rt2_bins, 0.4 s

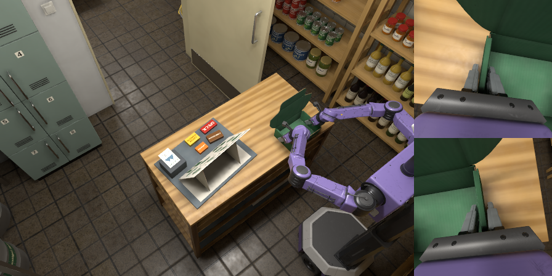R 637 -101 897, 49 -2 -87, 2 -100 3, 23. L 640 128 901, 50 3 -87, 1 -100 -3, 23. Base. Camera 44 1091 2583, 44 -30 -85, -58 -81 -2

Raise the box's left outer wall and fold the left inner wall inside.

0 128 128 128 129 128 128 180 128 128 128 128 128 128 180 128 128 128
